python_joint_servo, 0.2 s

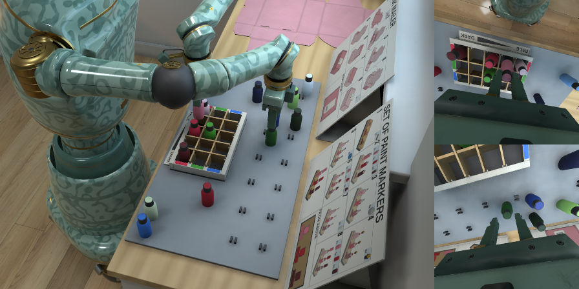R joints 112 6 -106 65 131 -95 85, 605 -23 108, 0 0 -100, 0 100 0, 36. L joints 115 9 -99 110 126 -95 129, 400 -24 128, 0 0 -100, 0 100 0, 20. Torso joints 197. Base. Camera 718 -927 983, -19 65 -74, 96 28 -1
right.servo_j([1.952, 0.104, -1.847, 1.131, 2.295, -1.654, 1.492])
right.gripper.move(0.036)
left.servo_j([2.009, 0.155, -1.723, 1.929, 2.196, -1.664, 2.250])
left.gripper.move(0.020)
torso.move(0.197)
base.move(0.000, 0.000, 0.000)

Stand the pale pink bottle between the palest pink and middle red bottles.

right.servo_j([1.936, 0.098, -1.848, 1.120, 2.280, -1.643, 1.484])
left.servo_j([1.984, 0.153, -1.738, 1.922, 2.162, -1.652, 2.244])
left.gripper.move(0.016)
